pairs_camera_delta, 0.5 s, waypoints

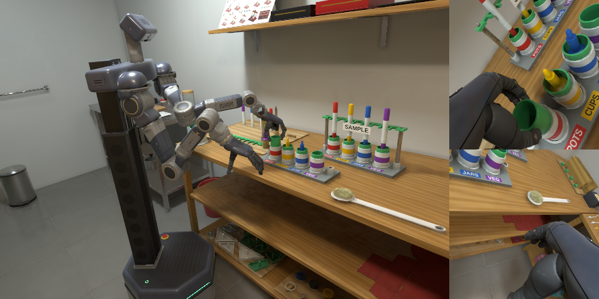R 74 78 1096, 9 93 36, 99 -6 -10, 96, tips 15 -12 123, 21 106 124, 4 106 125, -13 107 122, -28 104 102. L 247 -57 1419, 11 92 38, -98 16 -11, 42, tips 19 -17 124, 22 -75 125, 5 -74 125, -10 -43 56, -22 -42 51. Base. Camera 602, -9 -93 -36

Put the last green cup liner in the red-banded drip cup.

R: position x=+1 y=+1 z=+0 | L: position x=+1 y=+10 z=+3 rotation rx=+1.2 ry=+6.7 rz=+3.3 grip=-15 thumb thumb_x=-3 thumb_y=-30 thumb_z=-8 index index_x=-1 index_y=+15 index_z=-3 middle middle_x=+1 middle_y=+12 middle_z=-4 ring ring_x=+0 ring_y=+0 ring_z=+0 little little_x=+0 little_y=+0 little_z=+0 | base forward=+0 left=+0 turn_left=+0.0
